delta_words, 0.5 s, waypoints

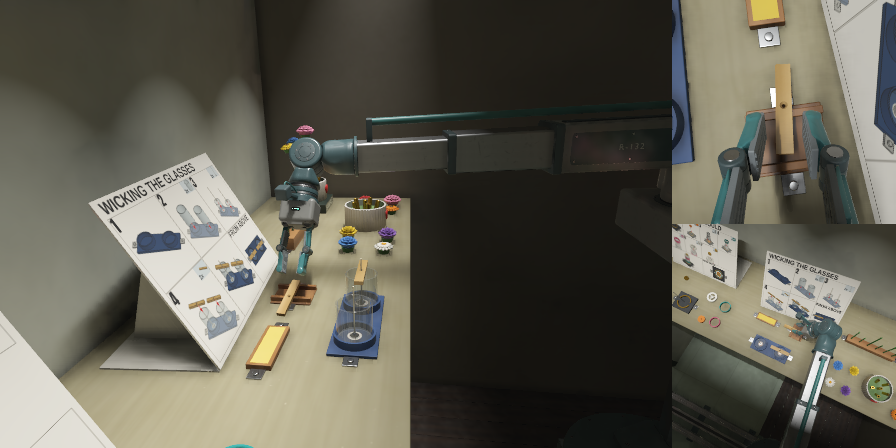R -98 340 774, -15 82 -55, -97 0 26, 28. Base. Camera 408, -1 31 95, 100 4 0

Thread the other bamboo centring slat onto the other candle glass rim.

R right 1 down 28 tipaway 1 tipleft 1 B500500500
